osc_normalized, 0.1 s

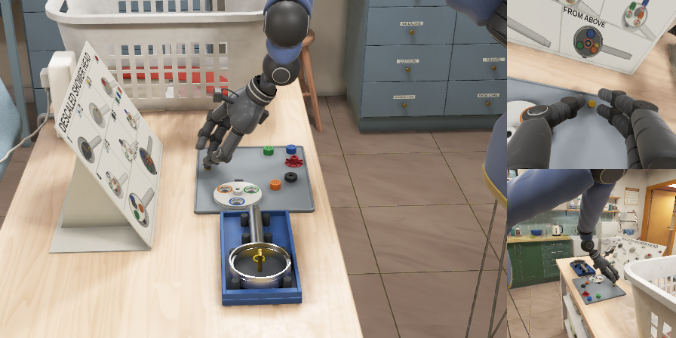R 703 -363 55, 54 -25 -81, -7 -97 25, 19, tips 0 -22 177, 15 20 178, -15 20 178. Base. Camera 897 1183 881, -16 -86 -49, -98 19 0

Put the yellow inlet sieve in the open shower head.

[-0.002, 0.001, -0.018, 0.000, 0.000, 0.000, 0.74, 0.000, 0.000, 0.000, 0.000, 0.000, 0.000, 0.000, 0.000, 0.000, 0.000, 0.000, 0.000]
